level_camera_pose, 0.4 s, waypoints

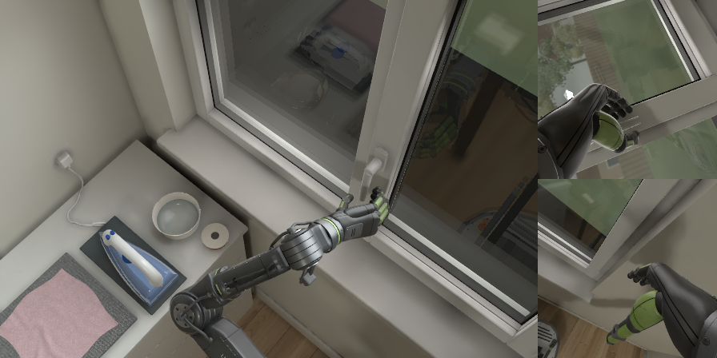R 461 989 91, 0 100 0, 65 0 76, 96, tips 15 -12 123, 21 106 124, 4 106 125, -13 107 122, -28 104 102. L 171 1131 562, 16 43 89, -98 -1 18, 34, tips 15 -22 124, 21 -71 126, 4 -71 126, -12 -72 122, -28 -74 109. Camera 2450, -2 88 48, 100 2 0
R615747273500600500565500576096t500500500i500500500m500500500r500500500l500500500 L543783391516543589402499518034t500500500i500500500m500500500r500500500l500500500

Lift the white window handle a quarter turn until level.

L544782397516542589402499518020t500493501i500509500m500509500r500509500l500507500
